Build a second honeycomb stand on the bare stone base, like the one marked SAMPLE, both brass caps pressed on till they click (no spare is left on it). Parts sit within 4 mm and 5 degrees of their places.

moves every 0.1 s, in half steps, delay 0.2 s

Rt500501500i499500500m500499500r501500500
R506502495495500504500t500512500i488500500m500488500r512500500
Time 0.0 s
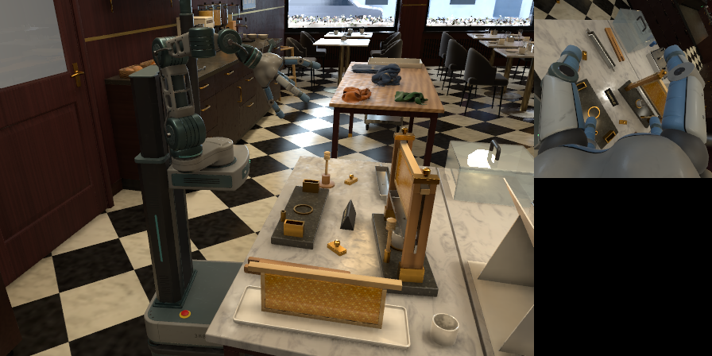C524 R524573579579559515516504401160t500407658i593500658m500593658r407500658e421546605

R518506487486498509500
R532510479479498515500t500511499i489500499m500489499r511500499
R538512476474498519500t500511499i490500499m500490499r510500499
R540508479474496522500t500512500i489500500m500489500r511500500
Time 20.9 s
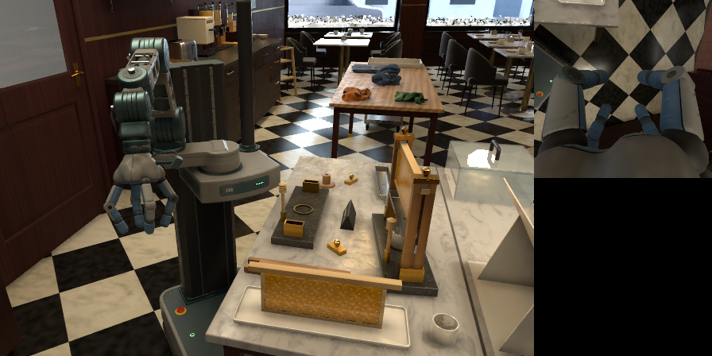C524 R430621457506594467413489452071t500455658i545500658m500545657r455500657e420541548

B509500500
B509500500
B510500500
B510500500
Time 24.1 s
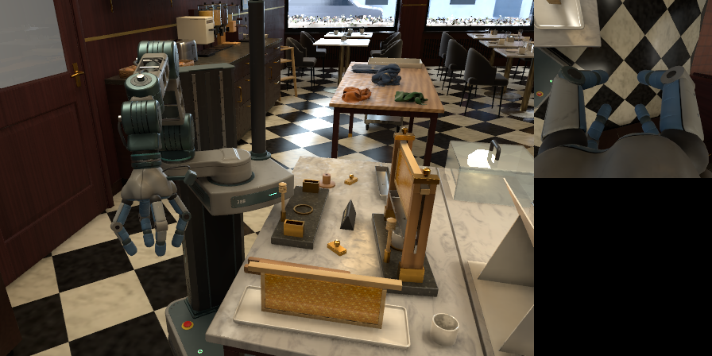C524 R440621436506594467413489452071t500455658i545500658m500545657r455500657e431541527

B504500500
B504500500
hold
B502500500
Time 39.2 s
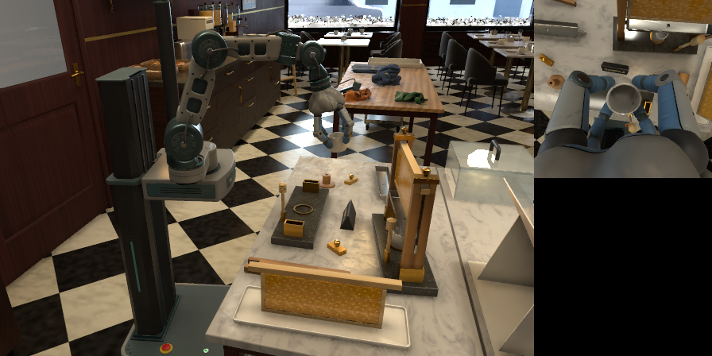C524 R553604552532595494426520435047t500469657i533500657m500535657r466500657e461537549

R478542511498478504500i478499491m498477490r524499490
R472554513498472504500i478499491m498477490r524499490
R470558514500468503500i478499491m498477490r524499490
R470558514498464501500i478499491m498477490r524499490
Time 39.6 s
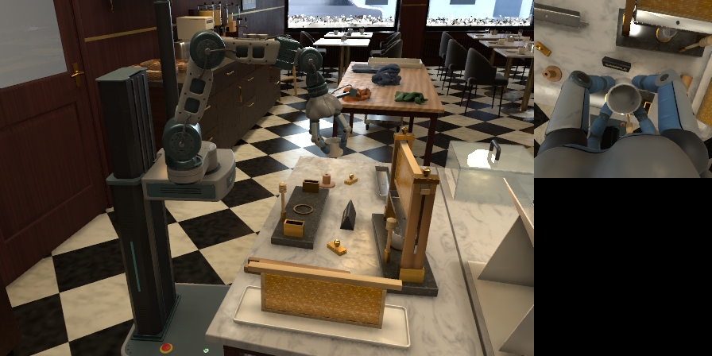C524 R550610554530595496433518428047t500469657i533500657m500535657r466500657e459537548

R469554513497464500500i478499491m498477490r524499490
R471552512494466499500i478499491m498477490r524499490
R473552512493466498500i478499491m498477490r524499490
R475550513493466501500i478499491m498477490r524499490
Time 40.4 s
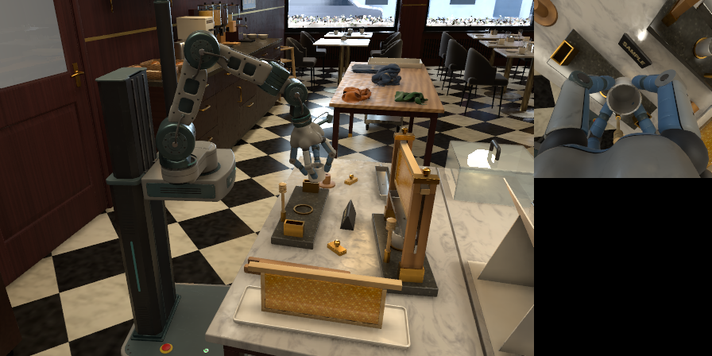C524 R538633560528596504477510403047t500469657i533500657m500535657r466500657e456538549

R476552512499466511500i478498491m497477490r524498490
R476558512500468513500i478498491m497477490r524498490e528518503
R478558511501470510500i478498491m497477490r524498490
R485556507501478507500i478498491m497477490r524498490
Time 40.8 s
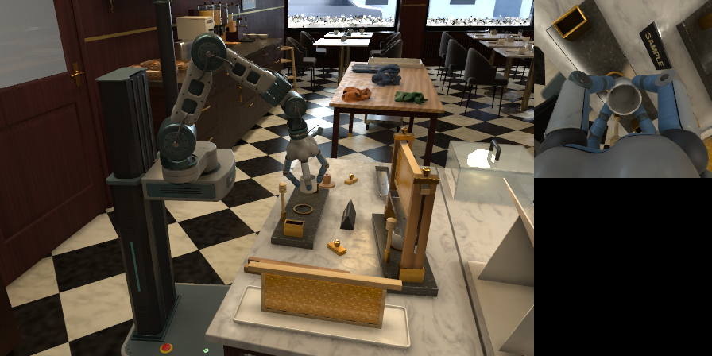C524 R532645562519598507501507400047t500469657i533500657m500535657r466500657e460539549

R493550504503486503500i478498491m497477490r524498490
R497530500i478498491m497477490r524498490
Ri478498491m497477490r524498490
R500498500i478498491m497477490r524498490
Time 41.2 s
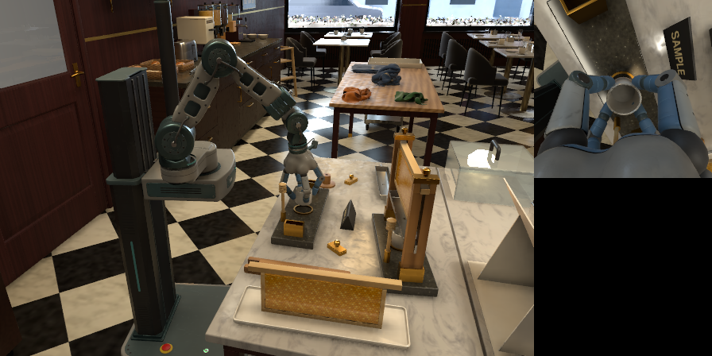C524 R529656564513599510515508402047t500469657i533500657m500535657r466500657e467543549

Ri478498491m497477490r524498490
Ri478498491m497477490r524498490
R500506500i478498491m497477490r524498490
R502516499500504500500i478498491m497477490r524498490
R502522499i478498491m497477490r524498489
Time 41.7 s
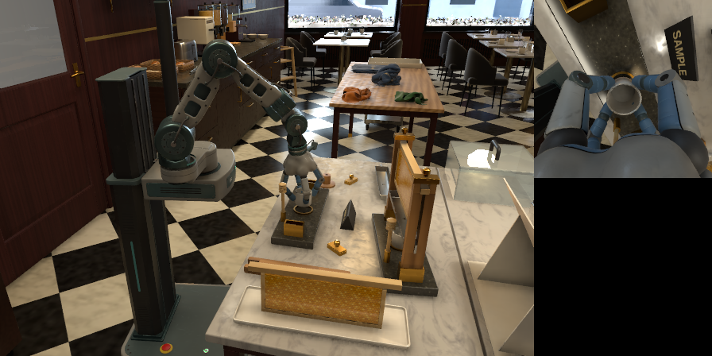C524 R529656564514598511515509402047t500469657i533500657m500535657r466500657e467544549

R502522499i478498491m497477490r524498489
R500522500500502500500i478498491m497477490r524498490
R500518500i478498491m497477490r524498490
R500512500i478498491m497477490r524498490
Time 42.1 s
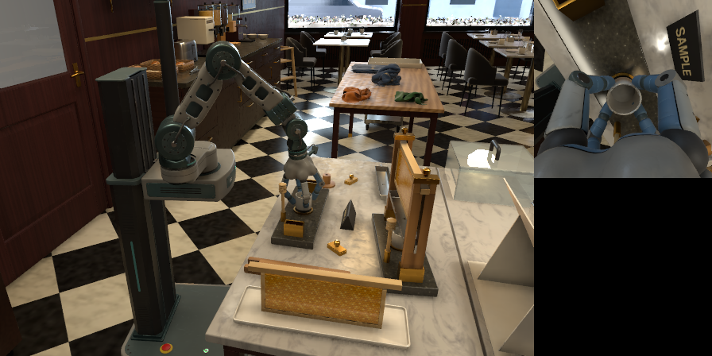C524 R530660564514598510513509401047t500469657i533500657m500535657r466500657e470545549

Ri478498491m497477490r524498490
R500502500i479498491m497477490r524498490
Ri479498491m497477490r524498490
Ri479498492m497477490r524498490
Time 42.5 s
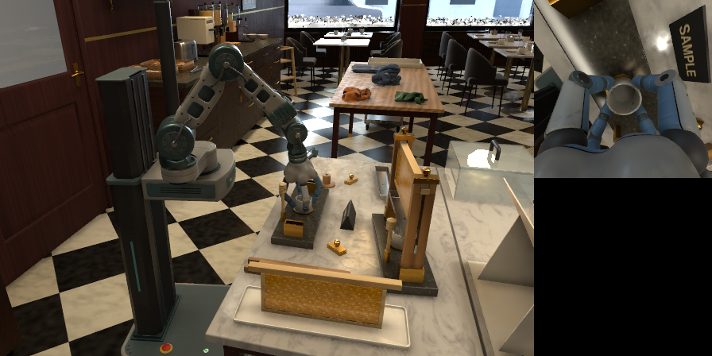C524 R530663564514598510513509401047t500469657i533500657m500535657r466500657e472546550

Rt500511497i485499495m498484494r517499494
Rt500503499i496500499m499495499r505500499
Rt500499500i501500500m500501500r499500500
Rt500497500i503500500m500503500r497500500
Rt500494500i505500500m500505500r495500500
Rt500487500i511500500m500512500r489500500
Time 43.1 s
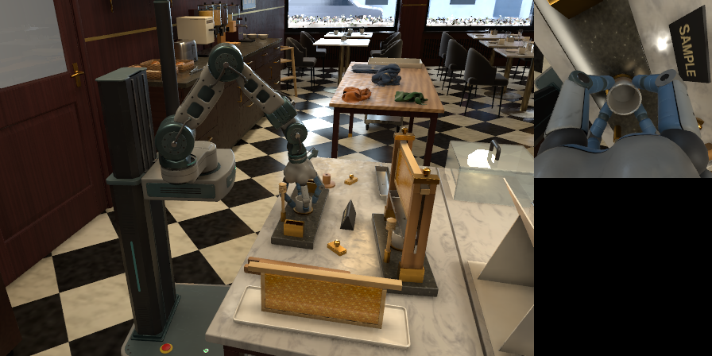C524 R530663564514598511513509401049t500468658i535500657m500536657r464500658e472546550

Rt500490500i508500500m500509500r492500500
Rm500503500r496500500
hold
hold
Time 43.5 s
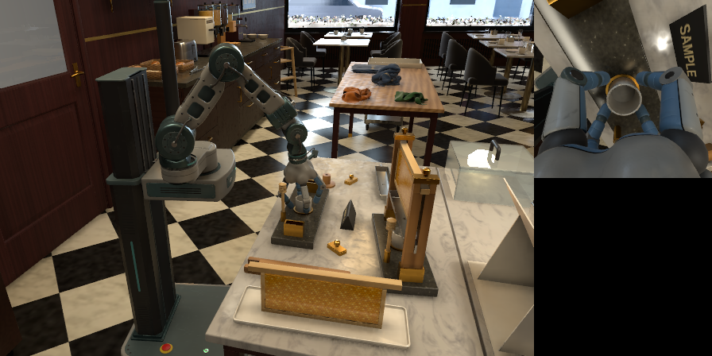C524 R530663564514598510513509401070t500456658i543500657m500546657r455500658e472546550

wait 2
R500470500
R500440500499500498500
R497428500495500491500
R497434500493502482500
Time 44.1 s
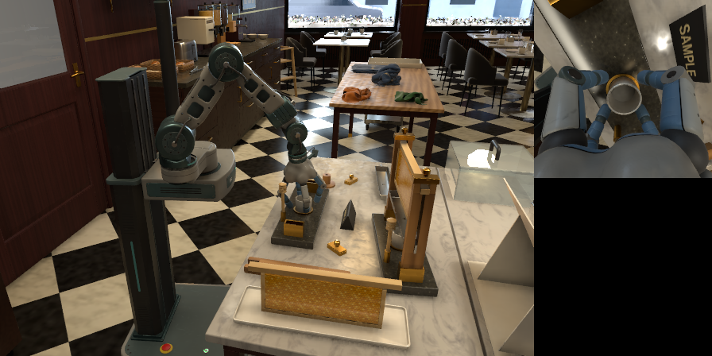C524 R530661564514598510513509401070t500455658i545500657m500545657r455500658e470545550

R498444501492502478500
R498456501492502481500
R498476501494500490500
R500492500496500495500
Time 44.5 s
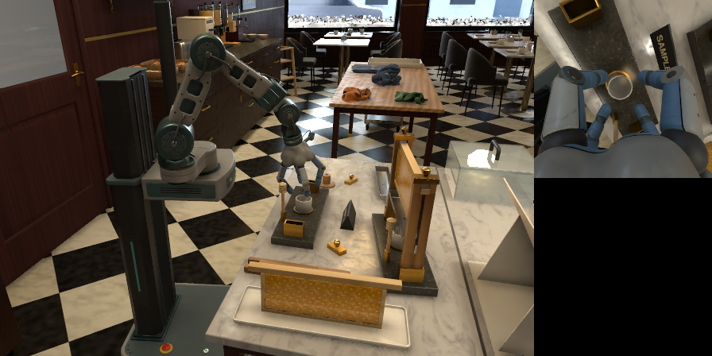C524 R530647563525597506512503401070t500455658i545500657m500545657r455500658e458539550

hold
hold
hold
Rt500498500i504500501m500502501r496500501
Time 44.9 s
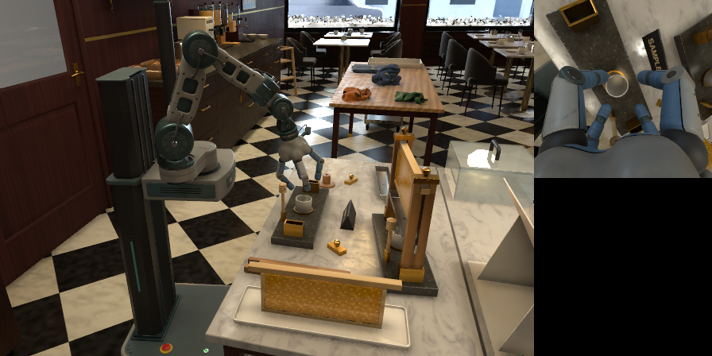C524 R530644563530595503512499401070t500455658i545500657m500545657r455500658e454538550

Rt500486503i521500503m500514504r482500502
Rt500473504i547500500m500528504r447500496
Rt500463501i564500487m500540500r431500483
Rt500467497i558500479m500536497r447500483
Rt500479496r469500484
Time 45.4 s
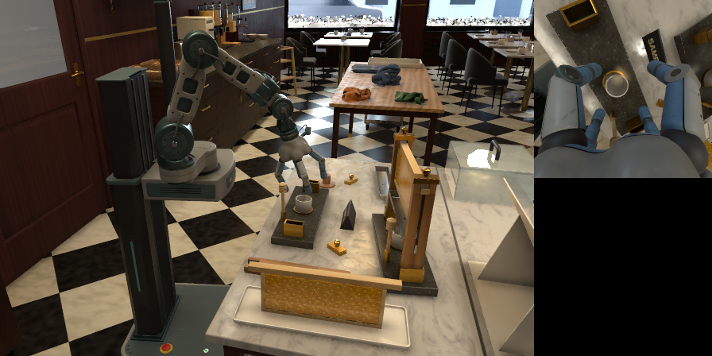C524 R530644563530595503512499401109t500435662i575500661m500563662r422500660e454538550

Rt500490497i517500488m500511497r486500490
Ri507500494r492500493
hold
R498486494501502502500t500512500m500489500r498500498
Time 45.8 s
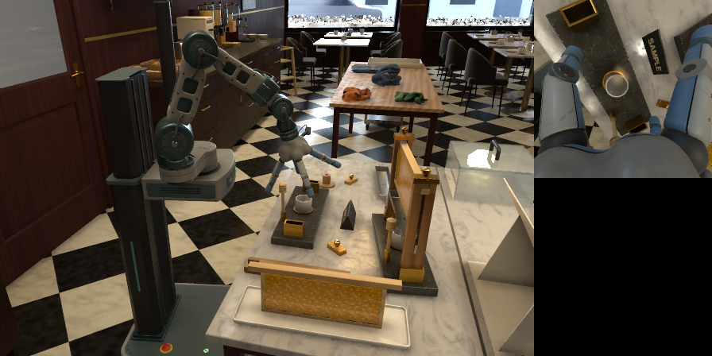C524 R530644563530595503512499401160t500407658i622500640m500593658r379500641e454538550

R493460482502506506500m500488500
R489436465502510509500t500511500m500489500
R483426449502514509500t500510499m500490499
R477430436502518506500t500511500m500489500
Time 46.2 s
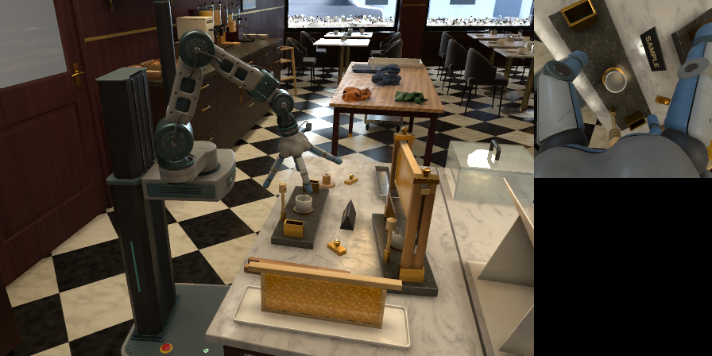C524 R529638561528596503509501400146t500418658i624500638m500583658r376500638e452537550

R471446422500520503500t500511500m500489500
R468464412499520498500t500512500m500489500
R466484406496520495500t500511500m500489500
R463494403495520494500t500511500m500489500
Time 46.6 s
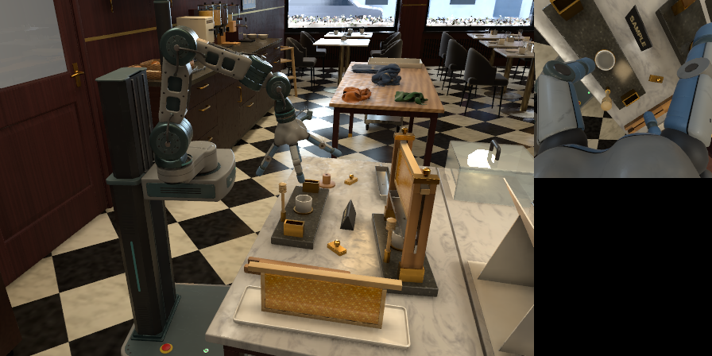C524 R524625546526597501497502400121t500431658i624500638m500571658r376500638e442534546

R463498403493520495500t500512500m500489500
R465500405495520497500t500512500m500489500
R465502405494518499500t500512500m500488500
R465504405495514504500t500510500m500488500
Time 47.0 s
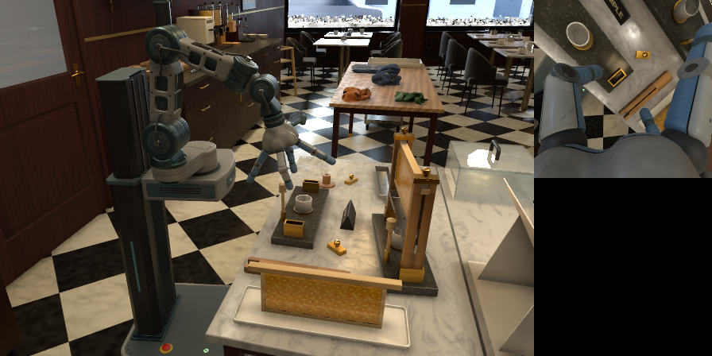C524 R516624526529595494482499402093t500446658i624500638m500558658r376500638e433534546

R467508405496508511500t500505500m500489500
R470524411500504518500t500504500m500494500e531516469
R473546418504502523500t500503499m500496499
R476568431508502525500t500508498i498500502m500490497r504500503
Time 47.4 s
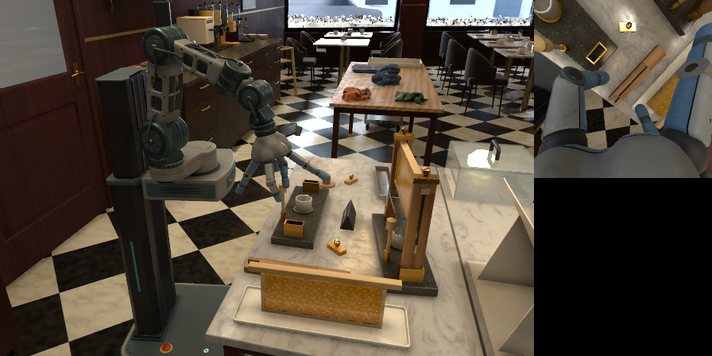C524 R509625506524597489474496403068t500457658i624500638m500545658r376500638e433534544

R486584449511502522500t500500499i500500499m500498500r500500501
R491594461511500519500t500498501
R488594471508500516500i501500499m500503501
R493586480506500510500r499500499
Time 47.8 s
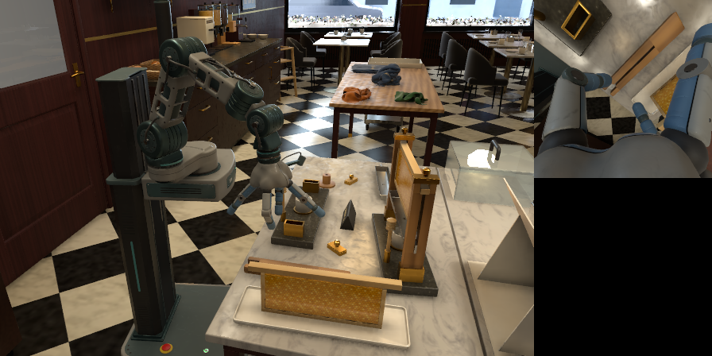C524 R504641492507600496474498403059t500461656i623500639m500539657r377500639e445540533

R497572490502500506500
R497548497
hold
R500504500
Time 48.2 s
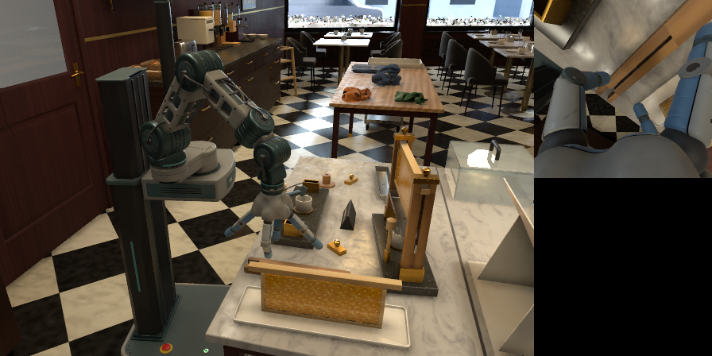C524 R502658489499600501474501403063t500458658i624500638m500541657r376500638e457547523

hold
hold
R500520500e500516497
R498542501e512522490
R498554501499502498500e521524485
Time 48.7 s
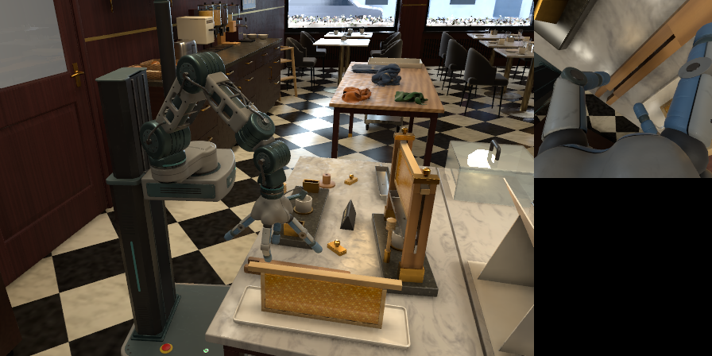C524 R502659489500600500474500403063t500458658i624500638m500541657r376500638e458548522

R501554502e520522486
R501546502e520524486
R500536500e512522490
R500522500e506512495
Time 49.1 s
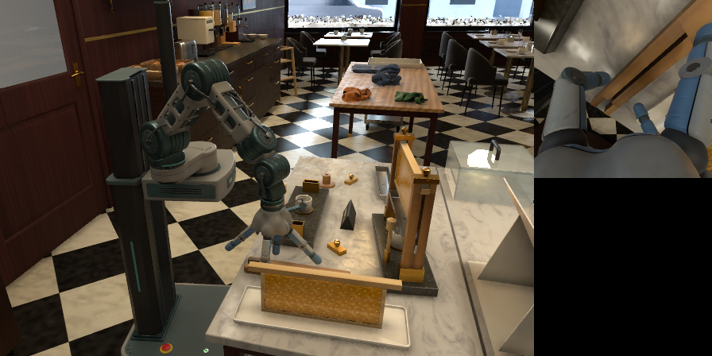C524 R502669489500600500473500404063t500458658i624500638m500541657r376500638e461553520

hold
hold
R500500500
hold
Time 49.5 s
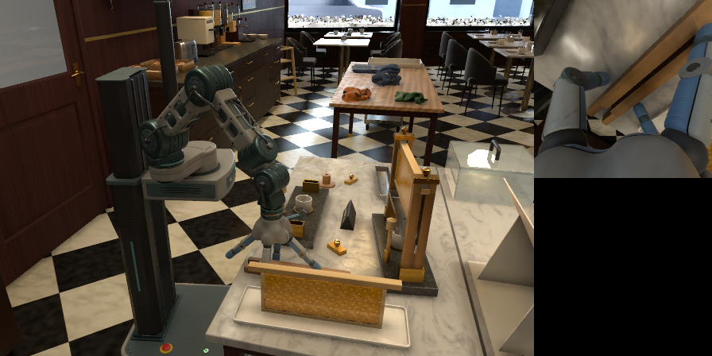C524 R502674489500600500473500404063t500459658i624500638m500541657r376500638e463556518

Rt500506500m500495500
hold
Rt500506500m500495500
Rt500506500m500495500
Rt500506500m500495500
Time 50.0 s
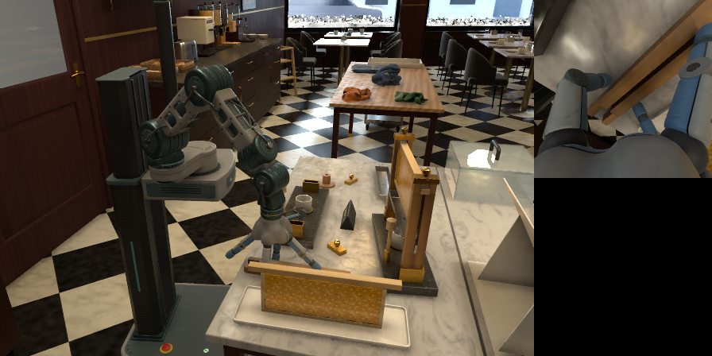C524 R502674489500600500473500404054t500464658i624500638m500537657r376500638e463556518

Rt500506500m500495500
Rt500502499m500499499
Rt500504498i498500502m500494498r501500501
Rt500507497i495500504m500489496r504500504
Rt500509497i493500506m500487496r507500506
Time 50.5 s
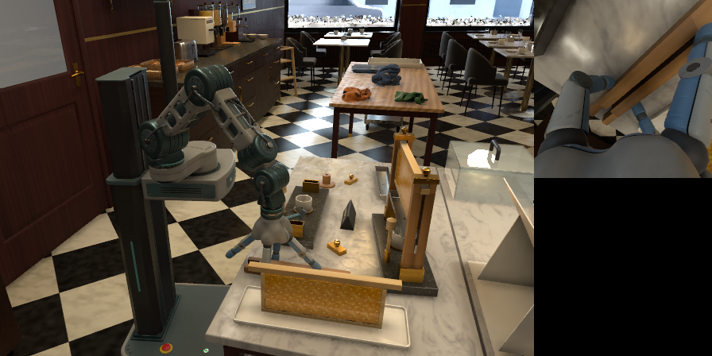C524 R502674489500600500474500404047t500468658i624500638m500534658r376500638e463556519

Ri493500506r507500506
Ri493500505m500487496r507500505
Ri493500505r507500505
Ri493500505r507500505
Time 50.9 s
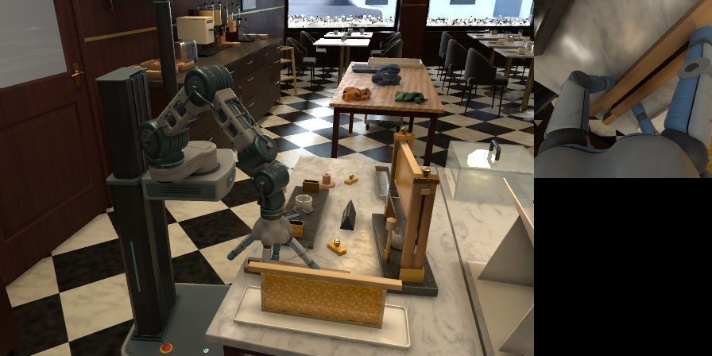C524 R502674489500600499473500404045t500469657i620500642m500533657r382500643e463556519

R500500500501500502500i493500505r507500505
Ri493500505m500487495r507500505
R500496500t500507497m500489496r507500504
R503478500t500506498i493500505m500490497
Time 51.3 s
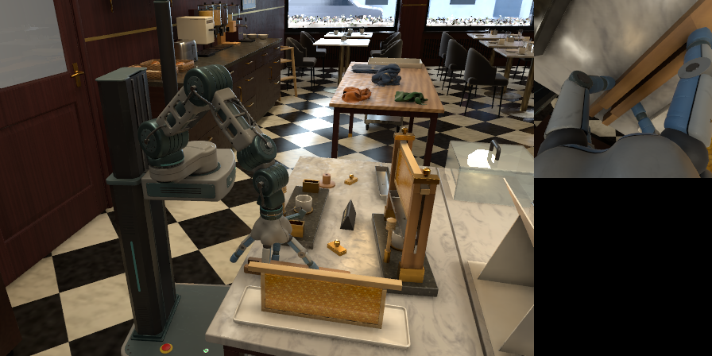C524 R502674489501600499473500404045t500469657i618500643m500533657r390500649e463556519

R504456499t500505498i493500505m500492497
R509432498i493500505m500493498r502500501
R513414497t500504499i493500504
R520404493i494500504m500494498r499500499
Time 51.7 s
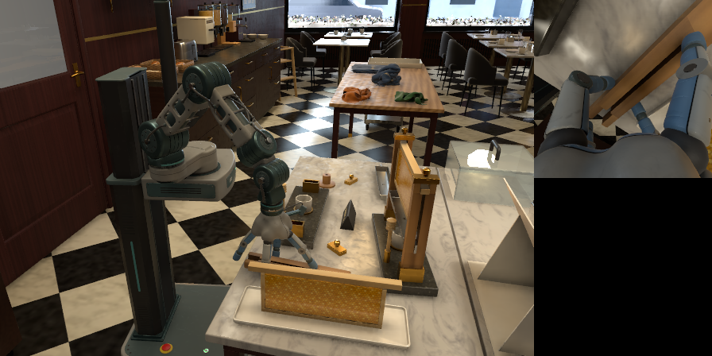C524 R503670489501600500474500404045t500469657i612500647m500533657r397500653e461554520

R525404492i497500502r497500498
R532406492t500504499i501500500r495500497
R539408491i503500498e502490509
R549414487t500503499i503500498m500495498r496500498e516502500
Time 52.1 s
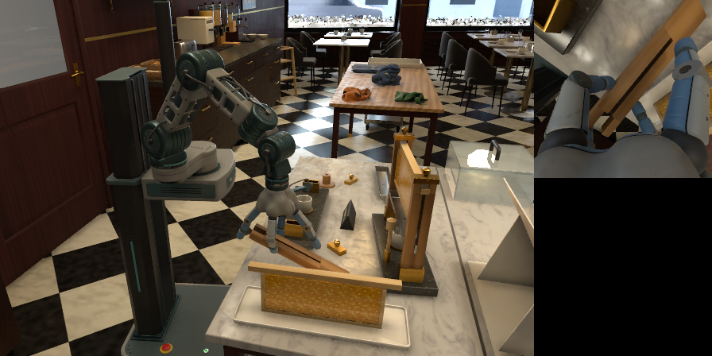C524 R507650488501600500474500404046t500468658i606500652m500534658r396500653e457546524

R560424484i503500498r497500498e533504493
R574442480e552512485
R586458478r498500499
R587472477i501500499
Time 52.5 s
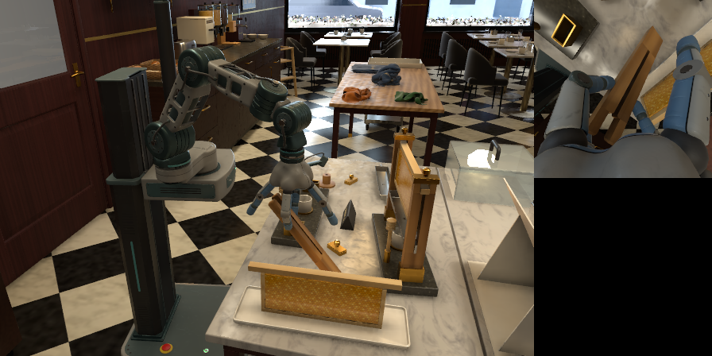C524 R516632485500600500473500404046t500468658i609500650m500534657r391500650e460545524

R586482478i501500499r499500499
R573492481
R561498486
R547500487
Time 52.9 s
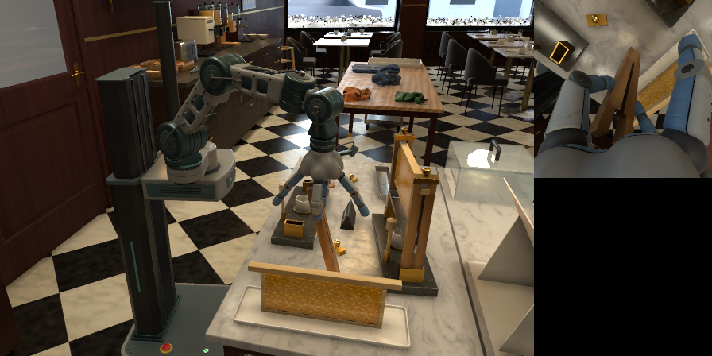C524 R534625480500600500473500404046t500468658i610500649m500534657r389500649e475550520

R538502489
R520504493
hold
hold
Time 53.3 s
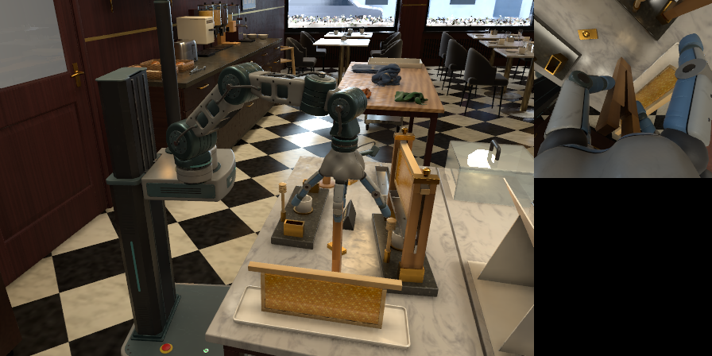C524 R545624477500600500473500404046t500469657i610500648m500534657r390500648e485555518

R500490500t500505498i502500499m500492497r498500499
R501478502t500512496i501500500m500481493r499500500
R500468503500498500500t500520491i497500502m500470486r503500502
R495464507500494500500t500523489i493500504m500465482r507500505
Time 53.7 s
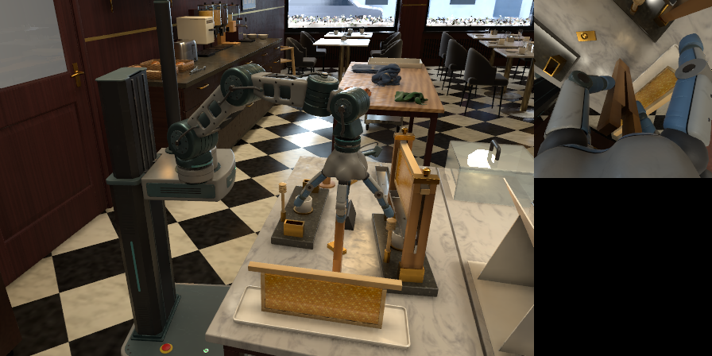C524 R546624477500600500473500404046t500469657i611500648m500534657r389500648e486555518

R490462516499484498500i493500504r507500505
R485462528496472495500t500521490i493500504r507500504
R478468539495466494500i493500504r503500501e452472527
R475476545495464494500i493500503e445476528
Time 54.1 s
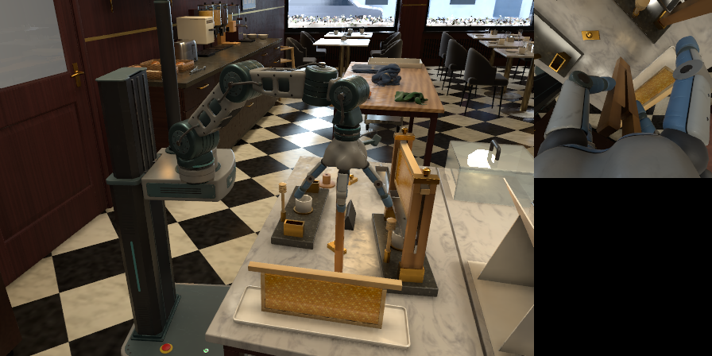C524 R545617479501600500479500402043t500470657i606500651m500533657r393500652e485553519

R476482543494464492500i495500502r503500501e445470531
R476484543494464492500r506500503e445470531
R478484542494464492500
R476484540494462492500
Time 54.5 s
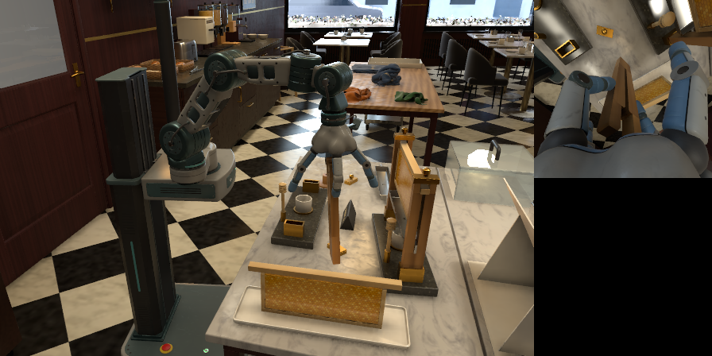C524 R540612487506600496505495400043t500470656i599500655m500533657r397500653e474547526

R478484539493462495500
R479484541495464497500
R479484541496464498500
R478484539496462501500
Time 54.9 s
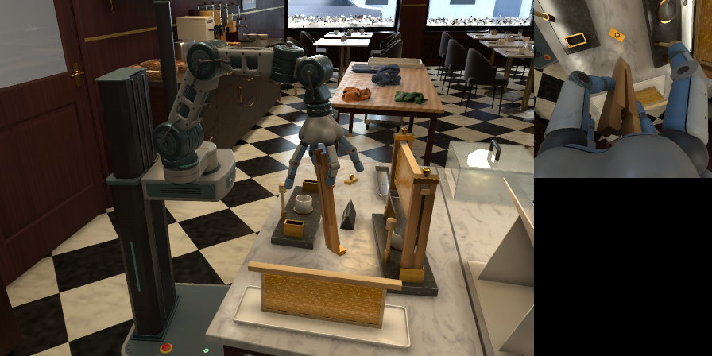C524 R536609496513599493531489406043t500470656i598500655m500533657r402500656e462541532

R480484538497462505500
R481486539498462507500
R481486539499462508500
R480484538501464510500
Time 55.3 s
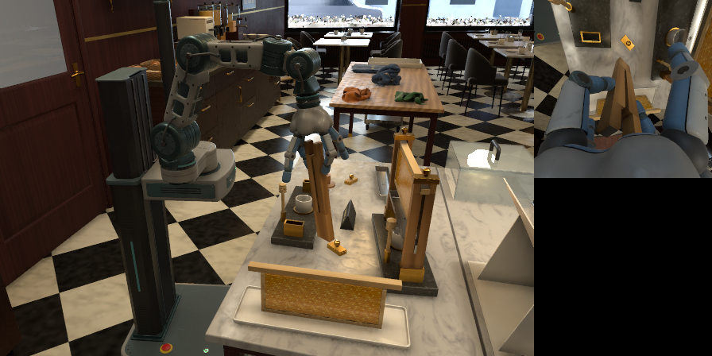C524 R531605504515599493556486418043t500470656i598500655m500533657r403500656e455538536

R481484539502464512500
R481486539502464512500
R478484542502464512500
R478484545502464512500
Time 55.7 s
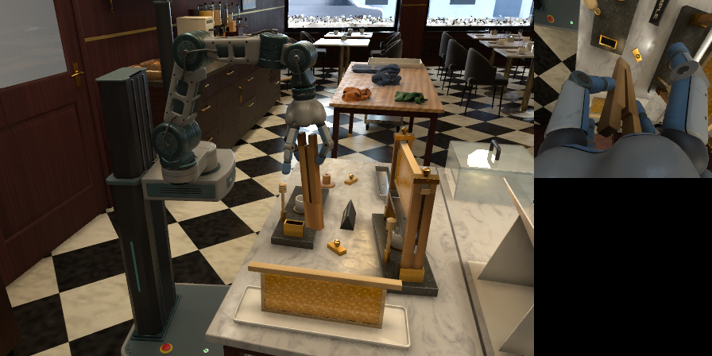C524 R527603512509599496577490437043t500470656i598500655m500533657r403500656e453537539

R477486548502464509500
R478494545502464509500
R481514534502472506500
R490534519501482504500
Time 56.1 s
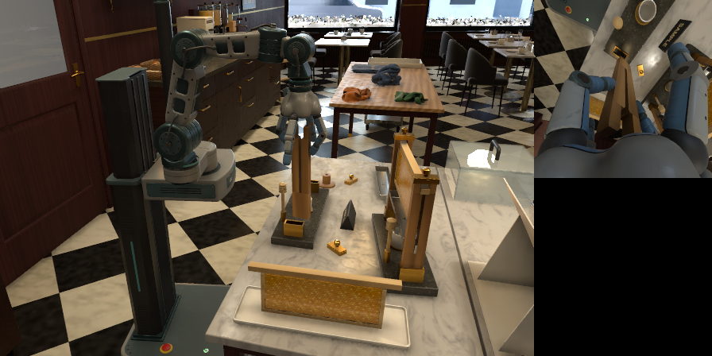C524 R522600522503600499591497460043t500470656i598500655m500533657r403500656e451535541

R496526508
R498510501500498500500
R500500500
hold
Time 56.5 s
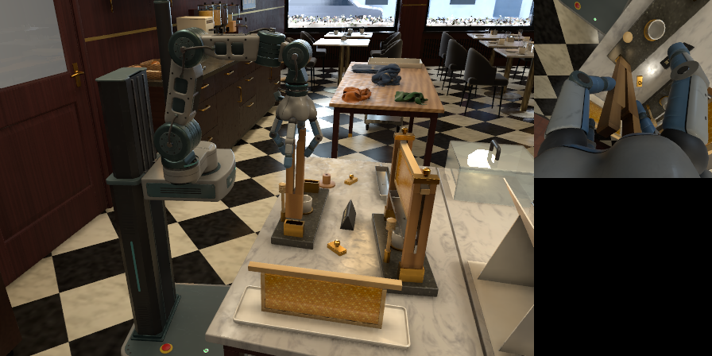C524 R520604527500600500596500474043t500470656i598500655m500533657r403500656e449535542

R500498500
R500500497
R501502494
R502502490
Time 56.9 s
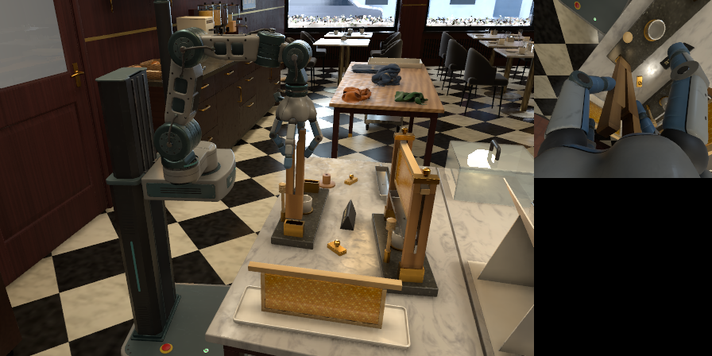C524 R520604527500600500596500474043t500470656i598500655m500533657r403500656e449535542

R501504489502500499500
R501506492
R499508496
R500510500
